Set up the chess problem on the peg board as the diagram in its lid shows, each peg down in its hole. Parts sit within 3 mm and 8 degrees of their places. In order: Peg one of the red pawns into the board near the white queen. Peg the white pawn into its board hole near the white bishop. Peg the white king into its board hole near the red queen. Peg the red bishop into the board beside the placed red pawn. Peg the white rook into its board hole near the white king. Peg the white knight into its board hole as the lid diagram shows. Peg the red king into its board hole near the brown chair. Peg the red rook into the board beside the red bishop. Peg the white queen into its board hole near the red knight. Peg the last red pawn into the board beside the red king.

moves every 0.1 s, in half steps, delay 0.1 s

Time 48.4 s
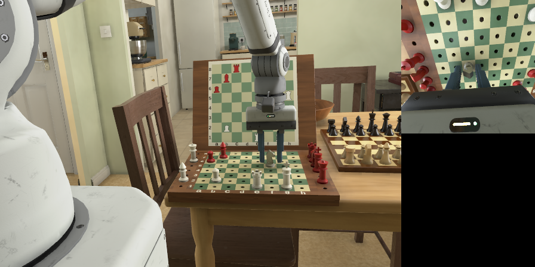C516 R538574435500600500401500517030e502450380

hold
R499492498
R499482498
R500462500
R504446499500500500497
R519442492
R537450479
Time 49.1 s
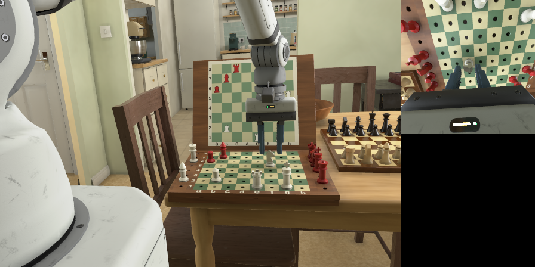C516 R538566434500600500401500517030e501444376

R563468468
R581484459
R587498457
R578500461
R555500473
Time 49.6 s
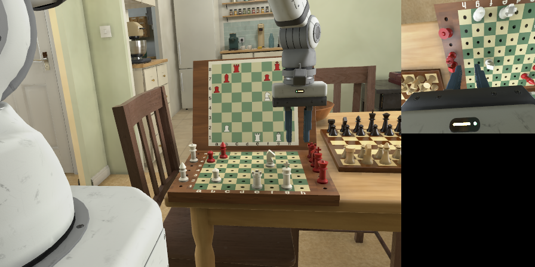C516 R556560425500600500401500517027e510444369

R530500484
R513500494
hold
hold
hold
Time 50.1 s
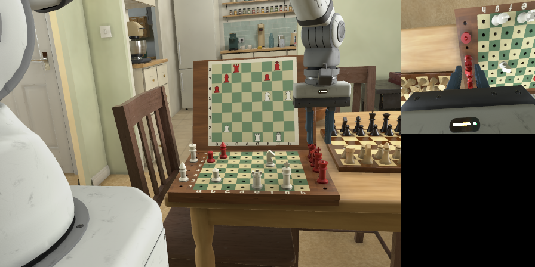C516 R562560423500600500401500517027e512445368

R499510498
R499522498
R499536498
R500542500
R500538500
R500528500
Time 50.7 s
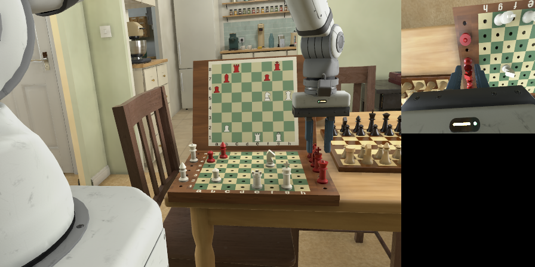C516 R562567422500600500401500517027e514450370

R500518500
R500510500
hold
hold
R499500498500500500473
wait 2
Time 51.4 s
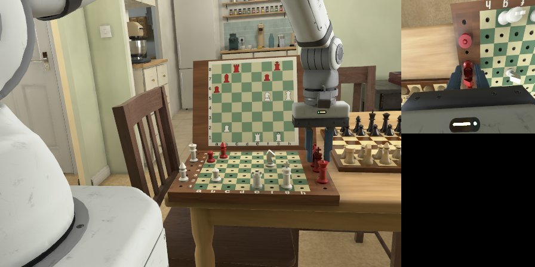C516 R562571422500600500401500517026e514451371

hold
hold
hold
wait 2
R500494500
R500484500
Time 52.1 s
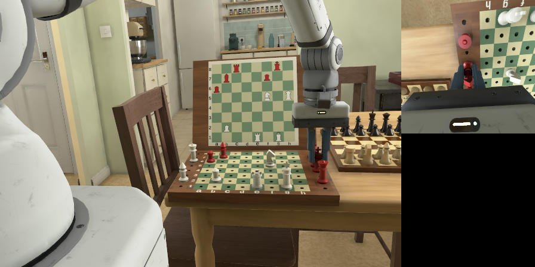C516 R562570422500600500401500517017e514451371

R500462500
R500440500
R500428503
R497432507
R490450527
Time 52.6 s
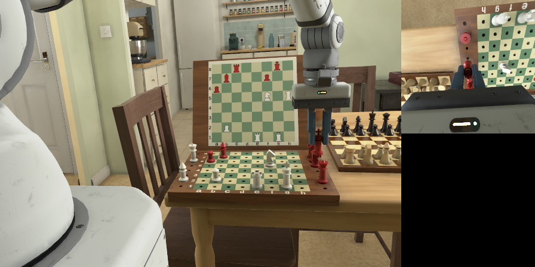C516 R562557423500600500401500517017e511443368

R480472548
R471496573
R465512589
R461532597
R462546596
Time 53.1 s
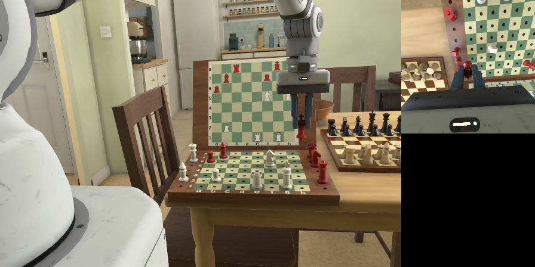C516 R553557444500600499401500517017e507451377

R468554582
R475550562
R486534535
R493518515
hold
